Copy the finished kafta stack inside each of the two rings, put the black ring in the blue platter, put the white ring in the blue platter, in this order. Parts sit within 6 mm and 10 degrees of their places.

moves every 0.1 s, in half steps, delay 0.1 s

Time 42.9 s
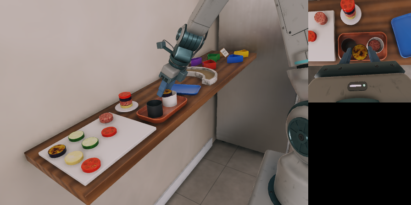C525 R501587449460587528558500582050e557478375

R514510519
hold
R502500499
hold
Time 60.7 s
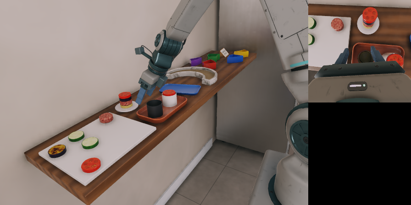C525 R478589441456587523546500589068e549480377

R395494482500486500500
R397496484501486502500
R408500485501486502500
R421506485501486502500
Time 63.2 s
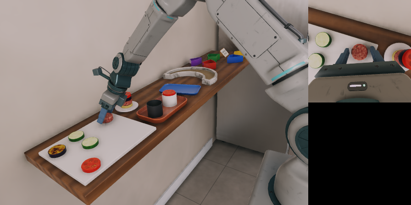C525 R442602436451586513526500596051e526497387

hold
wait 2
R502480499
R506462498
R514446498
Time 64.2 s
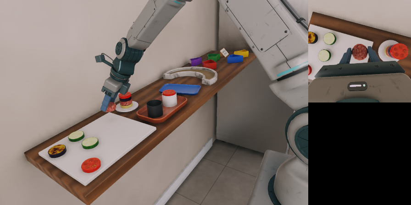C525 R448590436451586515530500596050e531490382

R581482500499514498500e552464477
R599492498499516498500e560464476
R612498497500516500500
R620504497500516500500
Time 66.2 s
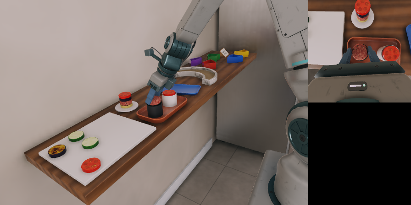C525 R488592442456586525550500587050e554480378

R500504500500500500510
hold
R500500500
hold
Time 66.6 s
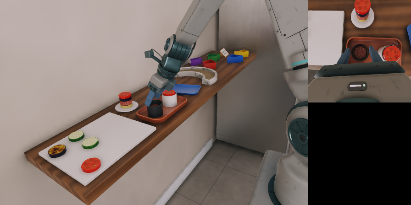C525 R488593442456586525550500587060e554481379

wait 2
R491488492500498500508
R479476483500494500500
R450478464500490500500
R427490448500486500500
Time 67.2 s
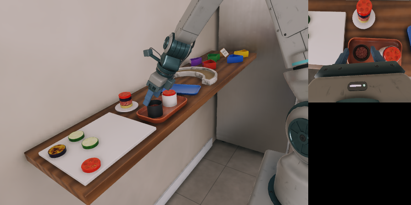C525 R486591441456586524549500587068e553480377

R408500435500482500500
R403502430500480500500
R400502427500478500500e454508492
R398502427500478500500
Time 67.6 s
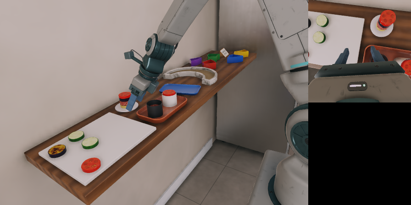C525 R470590430454586519538500592068e545480374

R400502429501476502500
R400502427501476502500
R400500427500476500500
R400502427500476500500
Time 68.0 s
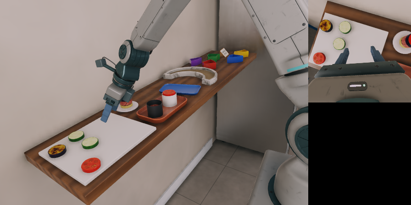C525 R449590415451586512523500597068e535482372

R398502429500476500500
R403502430498478501500e444528493
R405502432500480500500e446530493
R413506438501482502500e448530494
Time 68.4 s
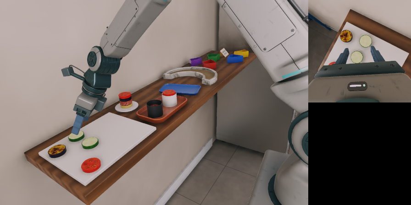C525 R429591401450587503507500600068e523487370

R437518454501484502500
R463526473501486502500
R485520490
hold
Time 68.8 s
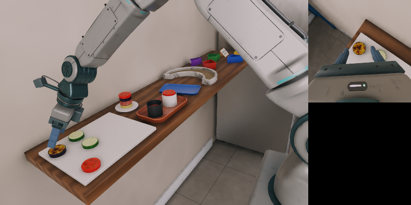C525 R415594391450586498495500600068e514493370

hold
hold
R502500501
R498506501
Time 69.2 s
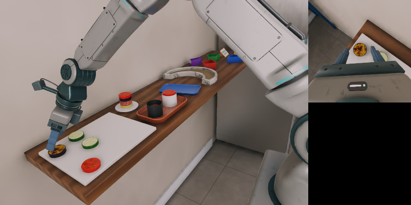C525 R415595391449586497494500600068e513494370

R490516501
R485526500
R487532499
R494530500
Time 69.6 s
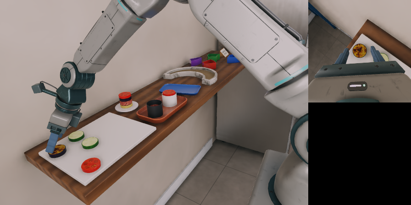C525 R413598391449586497494500600068e511496371

R498524501
R500516500
R502508499
hold
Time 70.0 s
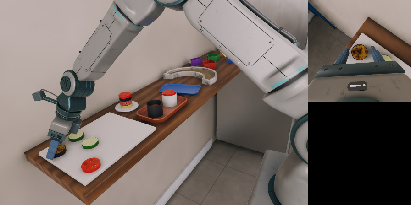C525 R412603391449586497494500600068e509498372

hold
R500500500500500500481
hold
hold
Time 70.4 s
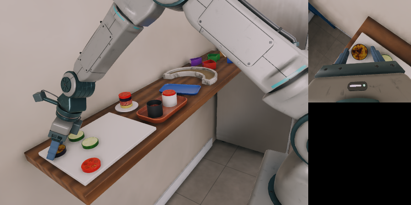C525 R412603391449586497494500600063e509498372

hold
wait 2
R502486501
R510472507500502500500
R533466520500506500500
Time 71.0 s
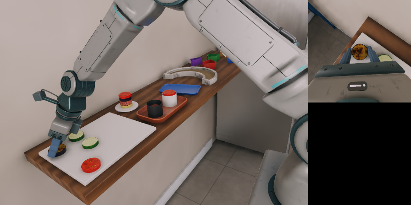C525 R413602391449586497494500600050e509498372

R557474531500510500500
R577480544500514500500
R590484551500516500500
R597486555499518498500
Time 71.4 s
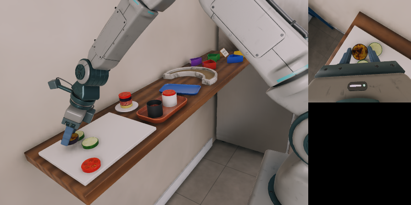C525 R425597398449586501502500600050e517492372

R598486557499520498500
R598486557500522500500
R598486557500522500500
R598486557500522500500e566476504
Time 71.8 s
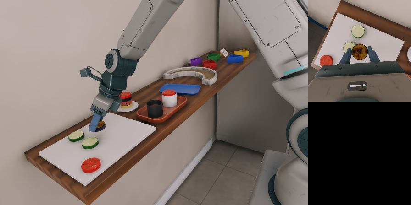C525 R444594409450586508516500599050e530485373

R598486557499522498500e563478503
R597486555499522498500e560478497
R597484555500522500500e557480494
R597486555500520500500
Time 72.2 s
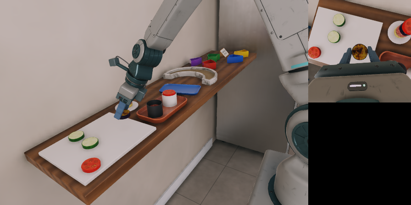C525 R464591420452586516531500595050e543480373

R597486555500520500500
R590486553500518500500
R582490545500518500500
R560498535500514500500
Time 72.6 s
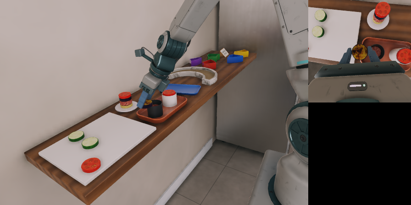C525 R483588431454586522543500590050e554477372

R538508522499512498500
R515510510
R505506503
hold
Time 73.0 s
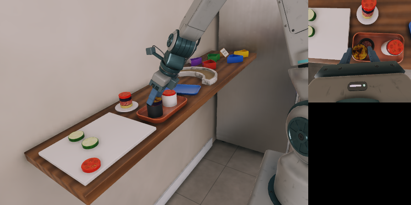C525 R490589434456586525550500587050e557476372

hold
hold
R495500518
R493502533
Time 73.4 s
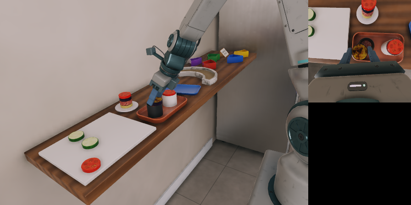C525 R490589435456586525550500587050e557476372

R491508540
R493512533
R496516522501502502500
R498518509
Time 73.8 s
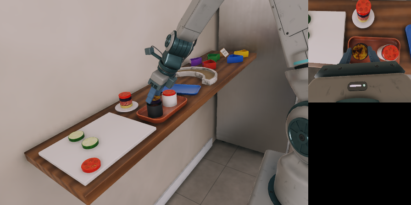C525 R488591442456586525550500587050e555479377

R499514502
R500506500500500500510
R500502500
hold
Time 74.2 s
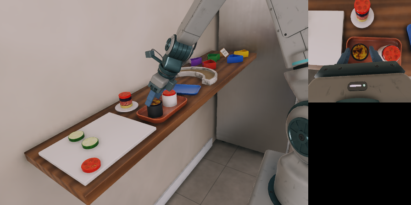C525 R488593442456586525550500587060e555481379

hold
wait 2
R495488491500498500508
R488478481500494500500
R475480455500490500500
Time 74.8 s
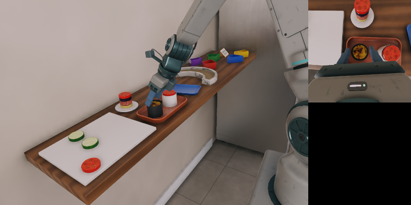C525 R488592442456586525550500587068e555480379

R460492433499488498500
R448502415499484498500
R444504406499482498500
R445504402500480500500
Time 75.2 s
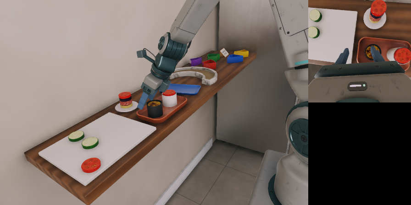C525 R481590430455586521543500590068e552477373

R442504400500478500500
R440504401499478498500e478496481
R442506400499478498500e474498482
R442506400499476498500e472500481
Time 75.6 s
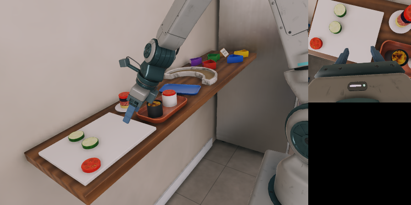C525 R469591411453587515529500596068e547476368

R442506400500476500500e467500478
R442506400500478500500
R443506402498480499500
R446504405498480499500
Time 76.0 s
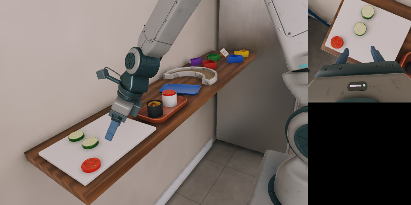C525 R457592391451587507513499599068e541476363

R451504416500482500500
R465510437500484500500
R476514459500488500500
R489512482500492500500
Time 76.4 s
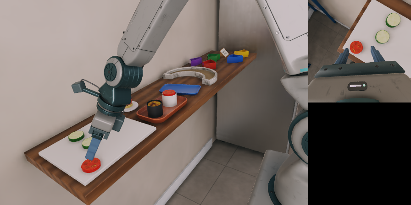C525 R447593374452588501501500600068e533477359

hold
hold
hold
hold
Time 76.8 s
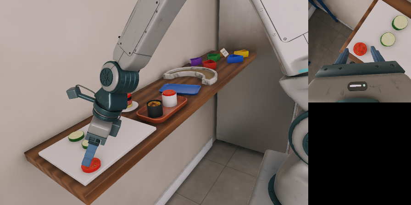C525 R446595372452588499497500600068e532478359

R492512500
R486524502
R484534503
R490532503
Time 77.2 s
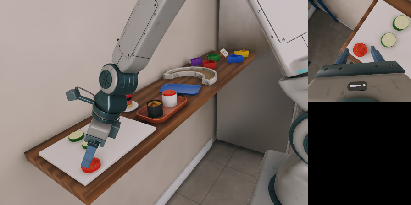C525 R445597372452588499497500600068e530479361

R496526499
R498520501
R500514500
hold
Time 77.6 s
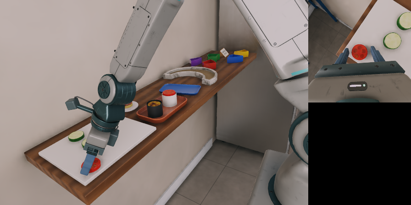C525 R443603372452588499497500600068e526482364

hold
R500498500500500500482
hold
hold
